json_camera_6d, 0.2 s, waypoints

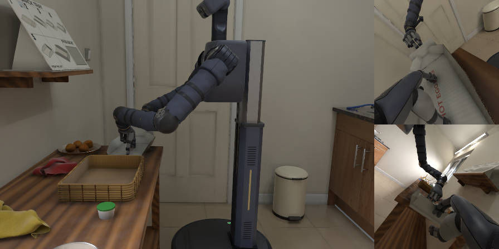R -257 31 1725, -8 89 -44, -8 -45 -89, 27, tips 15 26 124, 24 68 125, 7 67 125, -10 40 65, -22 40 59. L -280 122 1493, -3 97 22, -3 22 -97, 96, tips 16 10 122, 24 -105 124, 6 -107 125, -10 -40 67, -21 -39 60. Base. Camera 430, 1 -98 -20
{"right": {"position": [-0.257, 0.031, 1.725], "rotation": [0.994, 0.037, -0.104, -0.076, -0.445, -0.892], "gripper": 0.027, "thumb": [0.015, 0.026, 0.124], "index": [0.024, 0.068, 0.125], "middle": [0.007, 0.067, 0.125], "ring": [-0.010, 0.040, 0.065], "little": [-0.022, 0.040, 0.059]}, "left": {"position": [-0.280, 0.122, 1.493], "rotation": [0.999, 0.032, -0.025, -0.031, 0.221, -0.975], "gripper": 0.096, "thumb": [0.016, 0.010, 0.122], "index": [0.024, -0.105, 0.124], "middle": [0.006, -0.107, 0.125], "ring": [-0.010, -0.040, 0.067], "little": [-0.021, -0.039, 0.060]}, "base": [0.000, 0.000, 0.000]}

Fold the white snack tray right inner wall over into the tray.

{"right": {"position": [-0.262, 0.029, 1.683], "rotation": [0.994, 0.035, -0.102, -0.075, -0.446, -0.892], "gripper": 0.026, "thumb": [0.015, 0.027, 0.124], "index": [0.024, 0.067, 0.125], "middle": [0.007, 0.068, 0.125], "ring": [-0.010, 0.040, 0.066], "little": [-0.021, 0.039, 0.060]}, "left": {"position": [-0.278, 0.132, 1.494], "rotation": [0.999, 0.018, -0.029, -0.032, 0.203, -0.979], "gripper": 0.096, "thumb": [0.017, 0.008, 0.123], "index": [0.023, -0.106, 0.124], "middle": [0.007, -0.104, 0.127], "ring": [-0.010, -0.040, 0.066], "little": [-0.022, -0.039, 0.061]}, "base": [0.000, 0.000, 0.001]}
